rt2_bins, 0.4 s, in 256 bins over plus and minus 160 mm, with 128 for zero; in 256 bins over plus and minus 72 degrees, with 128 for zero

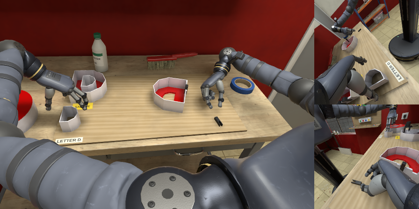R 480 -156 61, -71 1 -71, 2 100 0, 13, tips 15 27 124, 15 67 125, 6 43 74, -10 41 66, -21 39 60. L 563 393 98, 0 0 -100, 16 99 0, 96, tips 15 12 123, 24 -106 124, 6 -106 126, -10 -40 66, -21 -39 60. Base. Camera -5 281 587, 69 -27 -67, -31 -95 6

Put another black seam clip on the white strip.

0 109 129 107 128 128 128 230 128 131 128 128 126 128 128 128 128 128 128 128 128 128 128 128 128 128 128 128 128 0 128 128 128 128 128 128 128 128 128 128 128 128 128 128 128 128 128 128
